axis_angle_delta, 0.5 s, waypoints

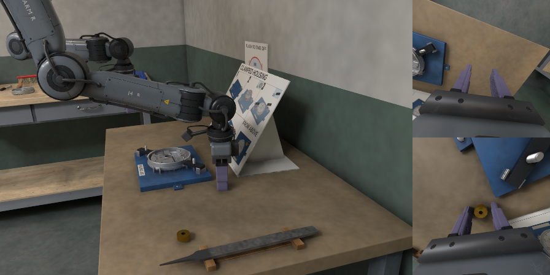R 464 -221 14, 0 0 -100, 17 98 0, 44. L 214 188 141, 0 0 -100, -23 97 0, 44. Base. Camera 300 -1014 431, 15 93 -34, 98 -17 -5

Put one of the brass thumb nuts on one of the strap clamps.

right position: 0.0 0.0 0.0; rotation: 0.02 0.02 1.00 0.3; gripper: 0.4
left position: 0.0 0.0 0.0
